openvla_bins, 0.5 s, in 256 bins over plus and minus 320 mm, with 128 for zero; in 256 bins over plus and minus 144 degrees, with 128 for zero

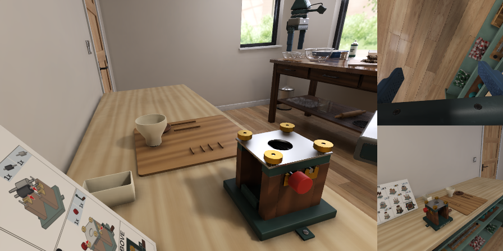R 491 -360 940, 6 92 39, -73 31 -61, 110. Base. Camera 342, -6 -92 -39

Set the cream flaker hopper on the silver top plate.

128 128 128 128 128 128 255 181 128 128
